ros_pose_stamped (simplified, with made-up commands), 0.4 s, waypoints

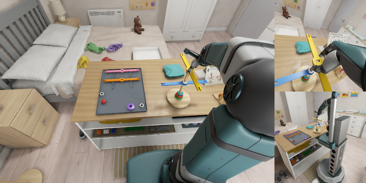R 530 -188 1068, 22 19 -96, 70 -71 2, 22, tips 15 20 124, 15 70 125, 7 44 68. Base. Head -5 50. Camera 17 166 1520, 64 -6 -77, -10 -100 0
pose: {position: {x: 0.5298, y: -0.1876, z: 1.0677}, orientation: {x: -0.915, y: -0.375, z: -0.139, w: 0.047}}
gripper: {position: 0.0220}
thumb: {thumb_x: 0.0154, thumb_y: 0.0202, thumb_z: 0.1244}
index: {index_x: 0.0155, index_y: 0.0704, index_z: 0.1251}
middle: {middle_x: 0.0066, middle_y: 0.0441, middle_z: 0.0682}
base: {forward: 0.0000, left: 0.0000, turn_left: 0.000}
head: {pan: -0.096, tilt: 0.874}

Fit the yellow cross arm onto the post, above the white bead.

pose: {position: {x: 0.5297, y: -0.1887, z: 1.0336}, orientation: {x: -0.915, y: -0.379, z: -0.133, w: 0.046}}
gripper: {position: 0.0063}
thumb: {thumb_x: 0.0150, thumb_y: 0.0247, thumb_z: 0.1233}
index: {index_x: 0.0154, index_y: 0.0656, index_z: 0.1245}
middle: {middle_x: 0.0067, middle_y: 0.0441, middle_z: 0.0674}
base: {forward: 0.0000, left: 0.0000, turn_left: -0.001}
